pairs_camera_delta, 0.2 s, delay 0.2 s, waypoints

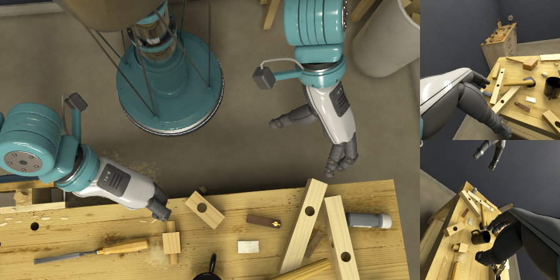R -120 99 630, -4 39 92, 93 34 -11, 57, tips 15 12 124, 21 83 126, 4 85 125. L 152 10 616, -25 43 87, -76 -64 10, 96, tips 15 12 123, 21 -106 124, 4 -106 125. Camera 911, 0 -16 -99

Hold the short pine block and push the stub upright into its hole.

R: position x=+15 y=+35 z=-6 rotation rx=-9.0 ry=-4.4 rz=-12.1 grip=-6 thumb thumb_x=-1 thumb_y=+2 thumb_z=+0 index index_x=+0 index_y=-3 index_z=+0 middle middle_x=+0 middle_y=-5 middle_z=+0 | L: position x=-70 y=+41 z=+3 rotation rx=-11.7 ry=-9.9 rz=+2.1
